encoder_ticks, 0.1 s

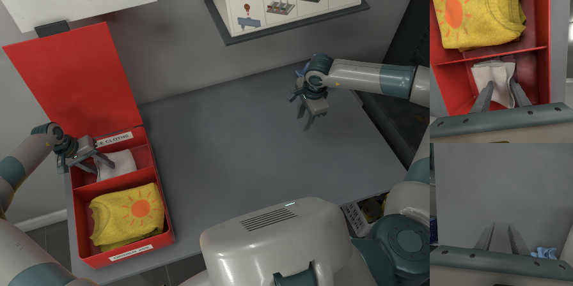R joints 87 57 -101 102 -98 74 -44, 609 -368 141, 8 0 -100, 100 1 8, 40. L joints 81 43 -106 67 -66 59 -165, 699 320 60, 0 -35 -94, -1 94 -35, 47. Torso joints 745. Base. Camera -12 74 1126, 54 -12 -83, -29 -96 -6
3035,2694,901,3207,929,2886,1552,40,2968,2538,840,2814,1292,2723,176,47,745,0,0,2048

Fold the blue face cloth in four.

3035,2694,901,3207,929,2886,1552,40,2983,2536,824,2825,1268,2727,203,54,745,0,0,2048
